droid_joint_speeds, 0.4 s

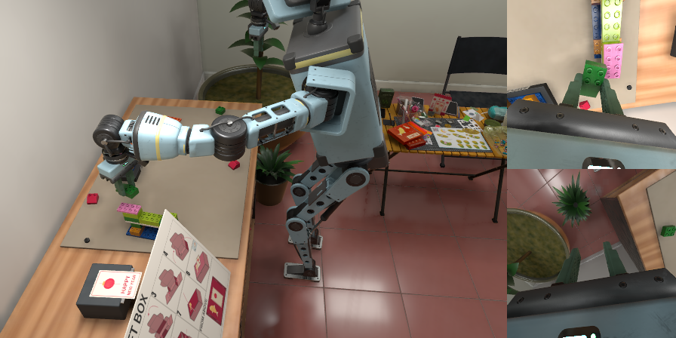R joints 112 70 -71 134 104 -104 77, 338 -297 202, 0 0 -100, 19 98 0, 39. L joints 114 51 -85 45 87 -94 -26, 584 560 146, 1 0 -100, 32 95 0, 30. Torso joints 445. Base. Camera 77 1271 963, 13 -72 -68, -98 -18 1

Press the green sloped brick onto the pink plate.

[-0.01, 0.00, 0.00, 0.00, -0.01, 0.00, 0.00, 0.64, 0.04, 0.08, -0.12, -0.14, 0.07, 0.05, 0.39, 0.81, 0.001, 0.000, 0.000, 0.000]
